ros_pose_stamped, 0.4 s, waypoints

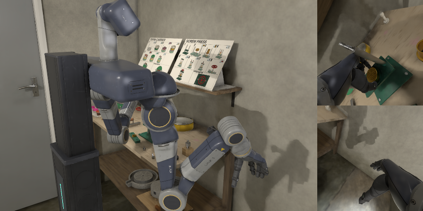R 341 -355 163, 0 0 -100, 100 0 0, 96, tips 15 -12 123, 21 106 124, 4 106 125, -13 107 122, -28 104 102. L 520 437 98, 7 17 -98, -97 25 -2, 30, tips 13 -15 124, 15 -74 126, 6 -45 63, -10 -43 56, -22 -42 51. Base. Camera -364 -814 656, 57 77 -28, 80 -60 -1
right_pose: {position: {x: 0.3411, y: -0.3554, z: 0.1631}, orientation: {x: -0.707, y: -0.707, z: 0.000, w: 0.001}}
right_gripper: {position: 0.0960}
right_thumb: {thumb_x: 0.0149, thumb_y: -0.0119, thumb_z: 0.1231}
right_index: {index_x: 0.0211, index_y: 0.1056, index_z: 0.1242}
right_middle: {middle_x: 0.0039, middle_y: 0.1062, middle_z: 0.1253}
right_ring: {ring_x: -0.0126, ring_y: 0.1067, ring_z: 0.1216}
right_little: {little_x: -0.0282, little_y: 0.1043, little_z: 0.1022}
left_pose: {position: {x: 0.5201, y: 0.4371, z: 0.0978}, orientation: {x: -0.609, y: 0.788, z: 0.045, w: 0.078}}
left_gripper: {position: 0.0302}
left_thumb: {thumb_x: 0.0133, thumb_y: -0.0147, thumb_z: 0.1240}
left_index: {index_x: 0.0152, index_y: -0.0744, index_z: 0.1256}
left_middle: {middle_x: 0.0064, middle_y: -0.0452, middle_z: 0.0625}
left_ring: {ring_x: -0.0103, ring_y: -0.0431, ring_z: 0.0561}
left_little: {little_x: -0.0220, little_y: -0.0422, little_z: 0.0508}
base: {forward: 0.0000, left: 0.0000, turn_left: 0.000}

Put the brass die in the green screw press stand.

right_pose: {position: {x: 0.3416, y: -0.3551, z: 0.1634}, orientation: {x: -0.707, y: -0.707, z: 0.000, w: 0.001}}
left_pose: {position: {x: 0.5203, y: 0.4365, z: 0.1230}, orientation: {x: -0.609, y: 0.788, z: 0.045, w: 0.079}}
left_gripper: {position: 0.0413}
left_thumb: {thumb_x: 0.0142, thumb_y: -0.0063, thumb_z: 0.1240}
left_index: {index_x: 0.0146, index_y: -0.0859, index_z: 0.1254}
left_middle: {middle_x: 0.0064, middle_y: -0.0442, middle_z: 0.0675}
left_ring: {ring_x: -0.0103, ring_y: -0.0411, ring_z: 0.0591}
left_little: {little_x: -0.0220, little_y: -0.0402, little_z: 0.0538}
base: {forward: 0.0001, left: -0.0004, turn_left: 0.000}
